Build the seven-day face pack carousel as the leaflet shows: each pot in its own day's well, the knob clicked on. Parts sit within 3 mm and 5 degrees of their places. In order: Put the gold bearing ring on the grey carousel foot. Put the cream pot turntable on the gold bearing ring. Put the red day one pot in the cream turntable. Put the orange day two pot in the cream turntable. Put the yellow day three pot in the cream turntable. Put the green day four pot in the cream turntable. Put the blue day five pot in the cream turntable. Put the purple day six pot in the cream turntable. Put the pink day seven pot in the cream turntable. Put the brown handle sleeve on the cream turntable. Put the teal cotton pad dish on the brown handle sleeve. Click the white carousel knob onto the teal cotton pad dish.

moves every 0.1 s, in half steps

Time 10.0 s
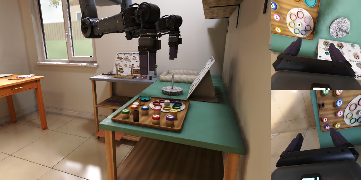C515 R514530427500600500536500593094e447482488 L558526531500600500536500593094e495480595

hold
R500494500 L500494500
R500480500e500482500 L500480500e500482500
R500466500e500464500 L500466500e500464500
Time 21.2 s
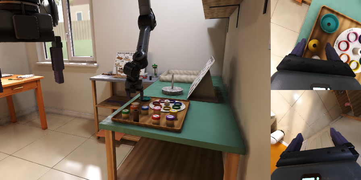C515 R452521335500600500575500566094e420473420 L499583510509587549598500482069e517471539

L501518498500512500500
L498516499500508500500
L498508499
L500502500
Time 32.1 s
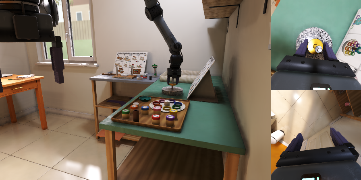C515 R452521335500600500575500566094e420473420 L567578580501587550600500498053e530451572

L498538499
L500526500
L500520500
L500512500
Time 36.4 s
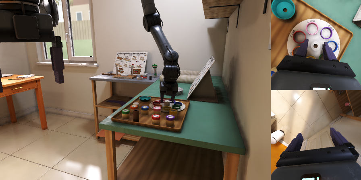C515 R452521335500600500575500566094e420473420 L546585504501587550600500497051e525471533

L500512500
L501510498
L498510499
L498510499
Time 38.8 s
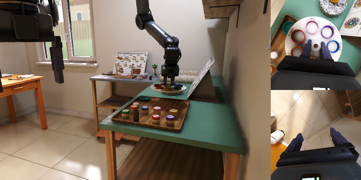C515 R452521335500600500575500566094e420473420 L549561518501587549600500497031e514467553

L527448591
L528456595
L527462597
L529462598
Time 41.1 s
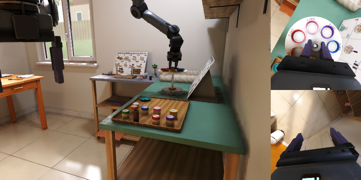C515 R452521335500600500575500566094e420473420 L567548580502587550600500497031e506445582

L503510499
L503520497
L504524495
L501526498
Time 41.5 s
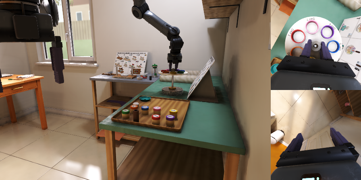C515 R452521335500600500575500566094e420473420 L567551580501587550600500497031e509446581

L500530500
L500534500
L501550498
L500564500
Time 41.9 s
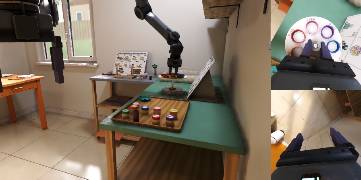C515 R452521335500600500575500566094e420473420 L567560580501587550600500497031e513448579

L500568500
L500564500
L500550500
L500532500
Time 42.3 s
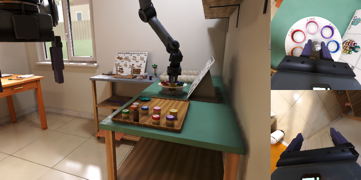C515 R452521335500600500575500566094e420473420 L567573580501587550600500497031e520453572

L500524500
L500518500
L500510500
hold
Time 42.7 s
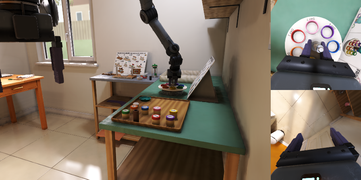C515 R452521335500600500575500566094e420473420 L567579580501587550600500497031e522455569

hold
L500500500500500500515
hold
hold
hold
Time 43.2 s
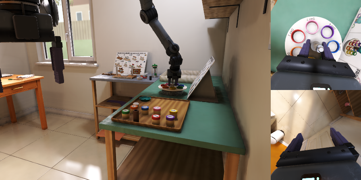C515 R452521335500600500575500566094e420473420 L567579580502587550600500497046e522455569

hold
hold
L501496498
L499476493
L498456484
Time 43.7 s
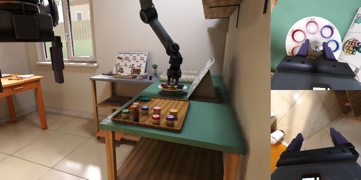C515 R452521335500600500575500566094e420473420 L567578579502587550600500497046e521454571

L494448456499500502500
L488450424497500501500
L479464405494500499500
L472478400491500500500
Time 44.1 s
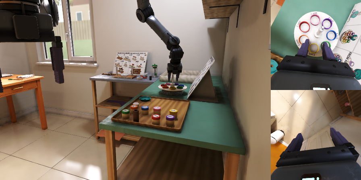C515 R452521335500600500575500566094e420473420 L565566565502588548600500497046e514453573

L469492397490500502500
L468500394488500501500
L466506395488500501500
L465510397488498501500
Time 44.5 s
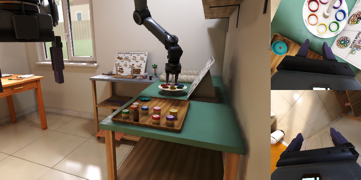C515 R452521335500600500575500566094e420473420 L558566542501591540600500497046e510458568

L465512397487498499500
L464512399487500499503
L464512399487500501500
L465512397487500501500
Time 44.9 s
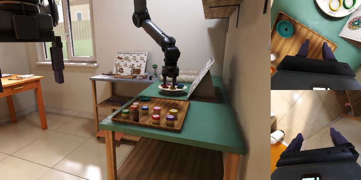C515 R452521335500600500575500566094e420473420 L550568519501595532600500498046e509463561

L463512396487500501500
L464510399488500501500
L464510399488500501500
L464512399487500501500
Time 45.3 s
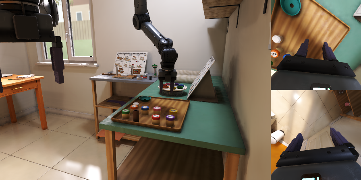C515 R452521335500600500575500566094e420473420 L542571497500597523600500498049e510468551

L464512399487500501500
L465510397487500501500
L465510397487500501500
L464510399487500499503
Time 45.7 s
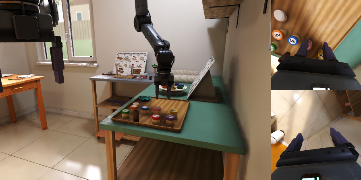C515 R452521335500600500575500566094e420473420 L535573474500599513600500498049e511472540

L464512399487500499500
L465512401488500501500
L469514412488502501500
L473516427491502500500
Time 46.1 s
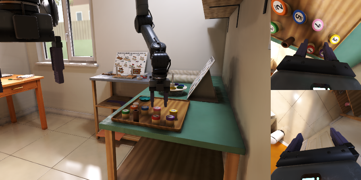C515 R452521335500600500575500566094e420473420 L527576453500600505600500497052e512474526

L480518443493500501500
L483518455494500499500
L490518474496500500500
L497516488
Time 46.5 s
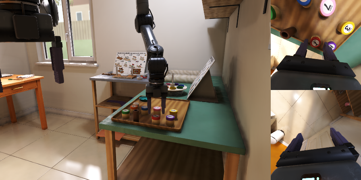C515 R452521335500600500575500566094e420473420 L524580443500600501600500497052e512474516

L498508495
hold
L500500500
hold
hold
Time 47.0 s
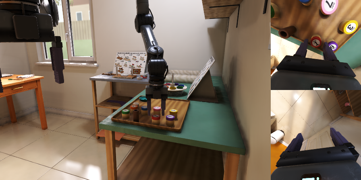C515 R452521335500600500575500566094e420473420 L523581442500600500600500497052e512474515

hold
L502502501
L503506503
L501510503
L500512500
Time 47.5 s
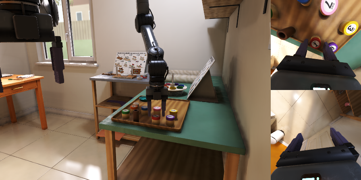C515 R452521335500600500575500566094e420473420 L524583442500600500600500497052e512474514

L501510498
L500510500
L499512502
L500512500
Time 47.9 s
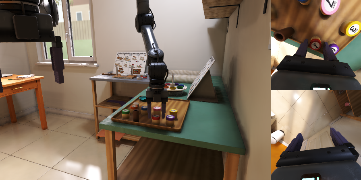C515 R452521335500600500575500566094e420473420 L524586442500600500600500497052e513474512

L500510500
L500510500
hold
hold
L500500500
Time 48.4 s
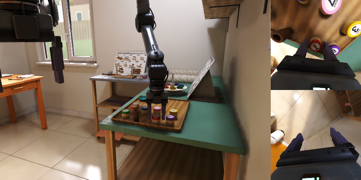C515 R452521335500600500575500566094e420473420 L524587442500600500600500497052e513474511

hold
L500500500500500500460
L500500500500500500460
L500500500500500500460
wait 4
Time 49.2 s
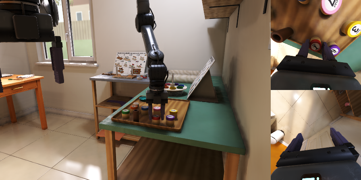C515 R452521335500600500575500566094e420473420 L524587442500600500600500497039e513474511

L500500500500500500461
L500494500
L499472502
L500450509500498500500
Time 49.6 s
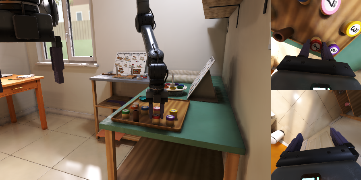C515 R452521335500600500575500566094e420473420 L524584442500600500600500497039e513474513

L509436535500494500500
L514436563500492500500
L517452589500490500500
L521470601500488500500
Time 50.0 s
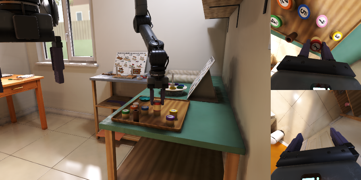C515 R452521335500600500575500566094e420473420 L526572454500600500600500503039e509473532

L523484606500486500500
L522490608500486500500
L522494608500486500500
L523494606501486498500
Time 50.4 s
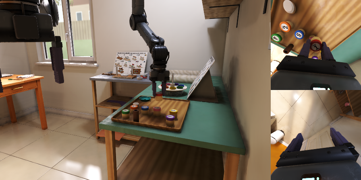C515 R452521335500600500575500566094e420473420 L531569478500600499599500513039e503468551

L522494608503486499500
L524494609502486501500
L523494606500488500500e465466548
L521494606500488500500
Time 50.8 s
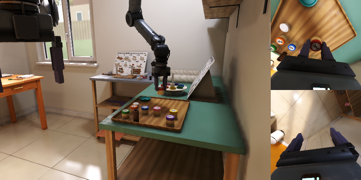C515 R452521335500600500575500566094e420473420 L536567502500600500597500523039e497460563

L520496607500486500500
L523494606500486500500
L522494608500486500500
L521494606500486500500
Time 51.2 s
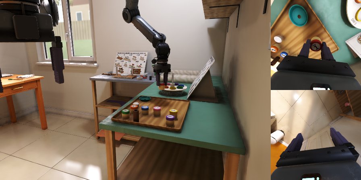C515 R452521335500600500575500566094e420473420 L540566525500600500594500534039e492453572

L523494606500486500500
L523494606502486501500
L522494608502486501500
L521494606500488500500
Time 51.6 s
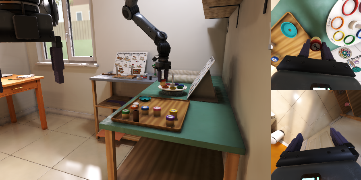C515 R452521335500600500575500566094e420473420 L545565549500600500590500543039e492447578

L521494606500488500500
L522492602501486498500
L520494592501488498500
L515496579500490500500
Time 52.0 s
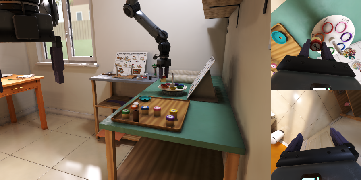C515 R452521335500600500575500566094e420473420 L549563569500600500586500551039e494443583

L513496565500492500500
L510496551500494500500
L508498536502496501500
L505498522502496501500
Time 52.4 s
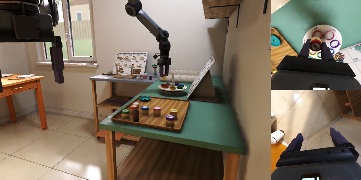C515 R452521335500600500575500566094e420473420 L552563583500600500583500556039e497441585

L502500510500498500500
hold
hold
hold
hold
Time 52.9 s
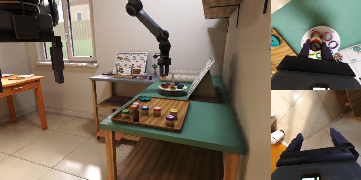C515 R452521335500600500575500566094e420473420 L552563584500600500582500557039e497441585

L500522500
L500544500
L501550498
L501544498
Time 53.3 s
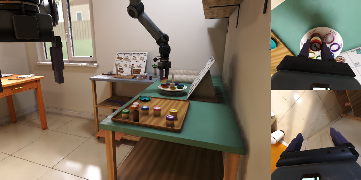C515 R452521335500600500575500566094e420473420 L552569584500600500582500557039e501445582

L500534500
L500524500
L502514501
hold
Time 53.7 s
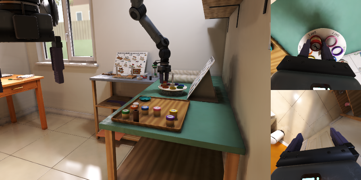C515 R452521335500600500575500566094e420473420 L552576584500600500582500557039e504448579

hold
L500500500500500500510
hold
hold
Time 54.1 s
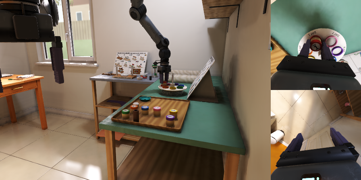C515 R452521335500600500575500566094e420473420 L552576584500600500582500557039e504448579

hold
hold
L498486499
L498464499
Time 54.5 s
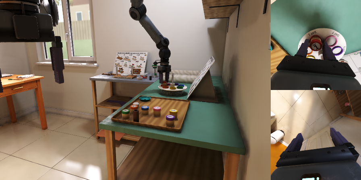C515 R452521335500600500575500566094e420473420 L552575584500600500582500557049e503448579

L491446490
L483440469500502500500
L471456441e446482509
L460478419500504500500e446498493
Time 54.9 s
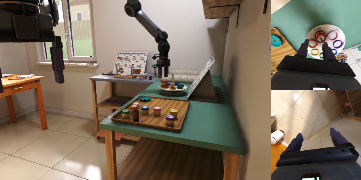C515 R452521335500600500575500566094e420473420 L549563577500600501583500556049e494442583

L452496406
L452506406498504499500
L453512409498504499500
L452514406499506502500
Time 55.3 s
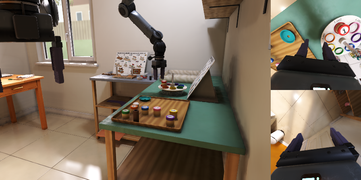C515 R452521335500600500575500566094e420473420 L538564557501600500585499553049e484444580

L452514406
L454514407500504500500
L454514407500504500500
L454514407500504500503
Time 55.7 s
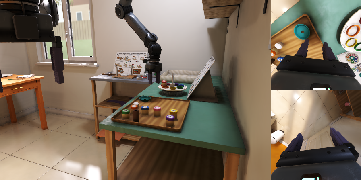C515 R452521335500600500575500566094e420473420 L528567537500600500586500550049e480447574

L454514407498504499500
L453514409498506499500
L451514408
L453514409500504500500
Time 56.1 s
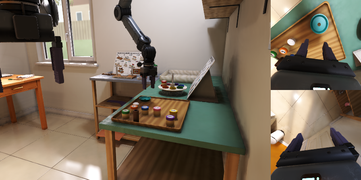C515 R452521335500600500575500566094e420473420 L518570516500600500588500547052e478452568

L453514409500504500500
L453512409501504498500
L453514409500504500500
L454516412500504500500
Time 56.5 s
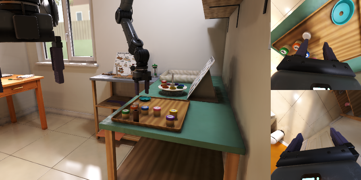C515 R452521335500600500575500566094e420473420 L507573496500600500589500545052e481459559

L459518420500504500500
L466518430500504500500
L472518444
L476520454500502500500
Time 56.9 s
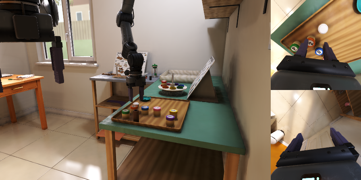C515 R452521335500600500575500566094e420473420 L500577480500600500590500543052e483466548

L484520471
L492516483
L496512494
hold
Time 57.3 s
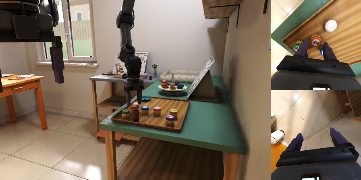C515 R452521335500600500575500566094e420473420 L497581476500600500591500542052e483468543

hold
hold
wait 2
L501504503
L503508503
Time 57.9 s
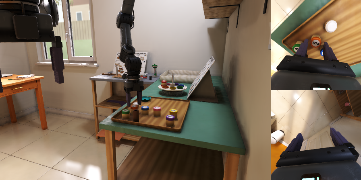C515 R452521335500600500575500566094e420473420 L497582476500600500591500542052e483468542

L502512501
L500512500
L498510499
L500510500
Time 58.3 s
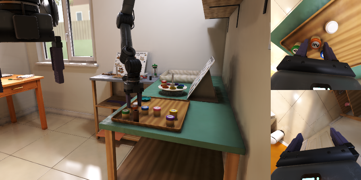C515 R452521335500600500575500566094e420473420 L497584476500600500591500542052e484468541

L501510498
L500512500
L500512500
hold
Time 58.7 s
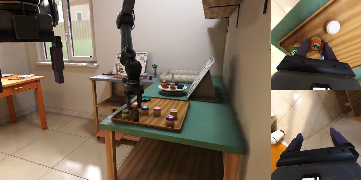C515 R452521335500600500575500566094e420473420 L497587476500600500591500542052e484469539

L502502501
hold
hold
L500500500500502500460
L500500500500502500460
